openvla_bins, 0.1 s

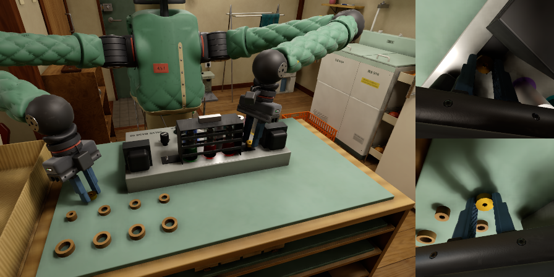R -290 135 630, 22 89 41, 42 -46 78, 23. L 123 6 736, -18 92 35, -69 -37 62, 23. Base. Camera 470, 0 -86 -51

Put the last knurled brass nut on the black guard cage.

128 128 128 128 128 128 23 128 128 128 128 128 128 22 128 128 128
